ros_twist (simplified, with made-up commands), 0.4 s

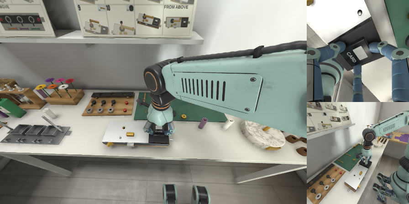R 331 200 78, 0 -1 -100, 51 -86 0, 49, tips 0 -35 146, 27 16 146, -28 16 146. Base. Head 3 45. Camera 104 214 468, 70 3 -71, 5 -100 0

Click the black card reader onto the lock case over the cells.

twist: {linear: {x: 0.002, y: -0.002, z: -0.016}, angular: {x: 0.00, y: 0.00, z: 0.00}}
gripper: {position: 0.035}
thumb: {thumb_x: 0.000, thumb_y: 0.000, thumb_z: 0.000}
index: {index_x: 0.000, index_y: 0.000, index_z: 0.000}
middle: {middle_x: 0.000, middle_y: 0.000, middle_z: 0.000}
cmd_vel: {linear: {x: 0.000, y: 0.000}, angular: {z: 0.000}}
head: {pan: 0.00, tilt: 0.00}
